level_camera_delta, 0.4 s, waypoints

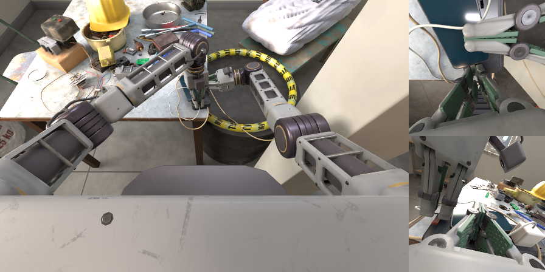R -22 604 583, -98 20 -8, -9 -3 100, 0. L -27 616 507, 3 99 -16, 95 3 32, 9. Camera 1413, 0 88 48, 100 0 0

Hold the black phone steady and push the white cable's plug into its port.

R503528489497498493500 L500501501500500500491
